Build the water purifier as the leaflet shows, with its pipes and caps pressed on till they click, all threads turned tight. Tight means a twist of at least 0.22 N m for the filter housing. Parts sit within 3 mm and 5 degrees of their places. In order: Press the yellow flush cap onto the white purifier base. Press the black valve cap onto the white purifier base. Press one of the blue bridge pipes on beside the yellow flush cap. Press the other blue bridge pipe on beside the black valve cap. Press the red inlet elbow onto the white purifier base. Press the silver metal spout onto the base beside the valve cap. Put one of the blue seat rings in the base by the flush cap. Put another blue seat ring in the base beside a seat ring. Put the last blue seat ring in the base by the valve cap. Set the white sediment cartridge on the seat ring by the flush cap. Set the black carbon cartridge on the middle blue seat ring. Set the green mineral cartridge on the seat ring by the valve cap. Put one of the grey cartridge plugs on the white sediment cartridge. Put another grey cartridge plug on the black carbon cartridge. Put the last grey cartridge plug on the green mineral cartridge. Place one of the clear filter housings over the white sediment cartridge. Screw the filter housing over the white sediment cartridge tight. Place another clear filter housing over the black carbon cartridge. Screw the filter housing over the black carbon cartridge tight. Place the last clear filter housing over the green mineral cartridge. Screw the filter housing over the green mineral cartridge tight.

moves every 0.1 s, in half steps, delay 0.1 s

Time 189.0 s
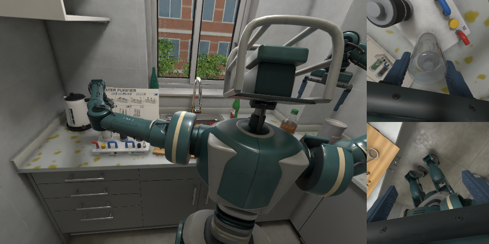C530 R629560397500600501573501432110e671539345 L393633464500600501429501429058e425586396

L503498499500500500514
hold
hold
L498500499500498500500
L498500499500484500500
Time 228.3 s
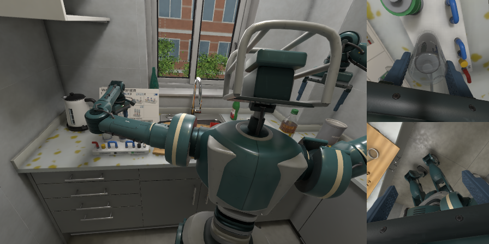C530 R629560397500600501573501432110e670541346 L417634467500600500430500428058e424587393

L501500498502588501500
L501500498502562501500
L501500498502534501500
hold
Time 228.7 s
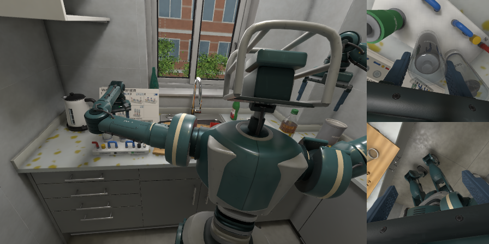C530 R629560397500600501573501432110e670541346 L417634467500600501410500456057e424586392

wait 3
L501502498
L501504498
hold
hold
L501504498500506500514
hold
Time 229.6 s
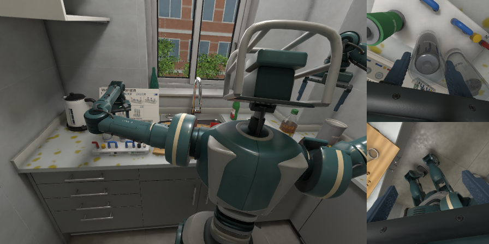C530 R629560397500600501573501432110e670541346 L417634467500600501410500456058e424586392

hold
hold
hold
hold
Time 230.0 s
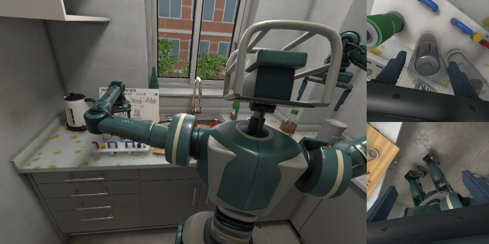C530 R629560397500600501573501432110e670541346 L417634466500600502409500458071e423586392

hold
hold
L499496502
hold
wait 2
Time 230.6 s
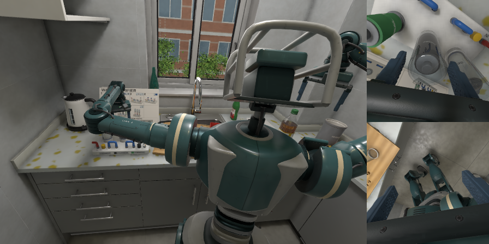C530 R629560397500600501573501432110e670540346 L417634467500600502409500458071e424586392

Re505490498 L497470501499498502500e501484503
L498440499501496503505
L521424496501490503500
L551428495499482502500
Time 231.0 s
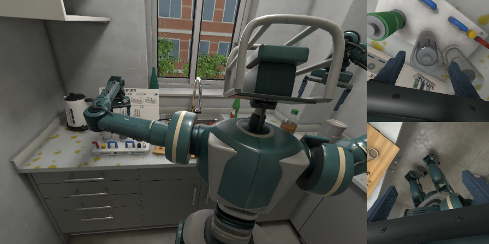C530 R629560397500600501573501432110e671539345 L420621466498600502412499453076e424584393

L577448498500472500500
L594470496500464500500
L600488494501462498500
L600498494501462498500
